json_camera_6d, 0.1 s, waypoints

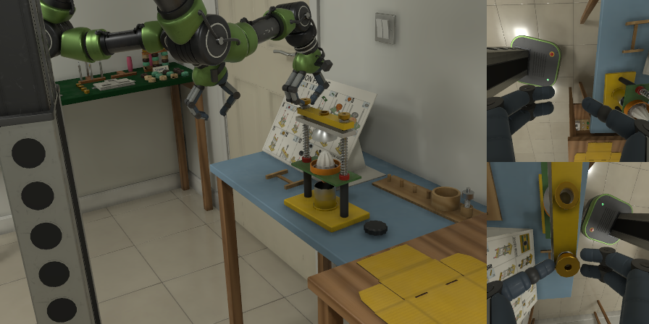R 162 -150 1561, -5 96 28, -78 13 -61, 31, tips 0 -25 129, 12 24 130, -12 23 130. L -76 -115 1525, 7 93 37, 93 -19 31, 34, tips 0 27 130, 12 -25 131, -12 -25 131. Base. Camera 732, -7 -93 -37
{"right": {"position": [0.162, -0.150, 1.561], "rotation": [0.618, 0.252, -0.744, -0.784, 0.134, -0.606], "gripper": 0.031, "thumb": [0.000, -0.025, 0.129], "index": [0.012, 0.024, 0.130], "middle": [-0.012, 0.023, 0.130]}, "left": {"position": [-0.076, -0.115, 1.525], "rotation": [-0.359, -0.325, 0.875, 0.931, -0.191, 0.312], "gripper": 0.034, "thumb": [0.000, 0.027, 0.130], "index": [0.012, -0.025, 0.131], "middle": [-0.012, -0.025, 0.131]}, "base": [0.000, 0.000, 0.000]}

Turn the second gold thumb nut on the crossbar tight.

{"right": {"position": [0.163, -0.151, 1.561], "rotation": [0.609, 0.256, -0.750, -0.791, 0.131, -0.598], "gripper": 0.017, "thumb": [0.000, -0.016, 0.129], "index": [0.012, 0.019, 0.130], "middle": [-0.012, 0.019, 0.130]}, "left": {"position": [-0.077, -0.115, 1.525], "rotation": [-0.359, -0.325, 0.875, 0.931, -0.191, 0.311], "gripper": 0.034, "thumb": [0.000, 0.026, 0.130], "index": [0.012, -0.025, 0.130], "middle": [-0.012, -0.025, 0.131]}, "base": [0.000, 0.000, 0.000]}
